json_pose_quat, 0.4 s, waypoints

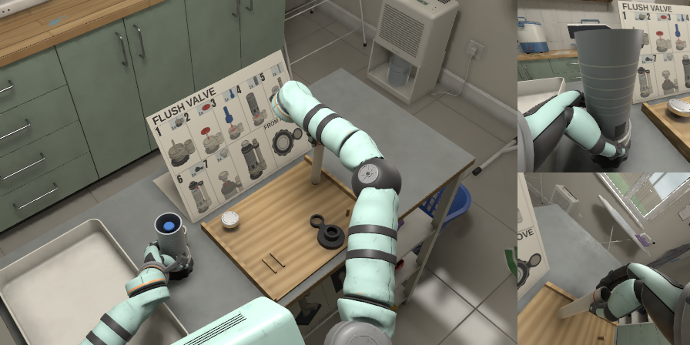R 555 -589 169, 0 0 -100, -20 -98 0, 20, tips 13 23 104, 20 56 105, 6 56 105. L 574 -153 48, 7 -68 -73, -99 -10 0, 63, tips 13 -2 105, 18 -77 105, 3 -77 105. Base. Camera -89 132 1129, 51 -42 -75, -63 -78 0
{"right": {"position": [0.555, -0.589, 0.169], "rotation": [0.002, -0.995, 0.099, 0.002], "gripper": 0.020, "thumb": [0.013, 0.023, 0.104], "index": [0.020, 0.056, 0.105], "middle": [0.006, 0.056, 0.105]}, "left": {"position": [0.574, -0.153, 0.048], "rotation": [0.245, 0.691, -0.623, 0.274], "gripper": 0.063, "thumb": [0.013, -0.002, 0.105], "index": [0.018, -0.077, 0.105], "middle": [0.003, -0.077, 0.105]}, "base": [0.000, 0.000, 0.000]}

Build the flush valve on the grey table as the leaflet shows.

{"right": {"position": [0.555, -0.589, 0.206], "gripper": 0.005, "thumb": [0.014, 0.033, 0.102], "index": [0.019, 0.051, 0.104], "middle": [0.005, 0.051, 0.104]}, "left": {"rotation": [0.246, 0.691, -0.623, 0.274], "gripper": 0.047, "thumb": [0.015, -0.024, 0.104], "index": [0.017, -0.063, 0.105], "middle": [0.004, -0.070, 0.105]}}
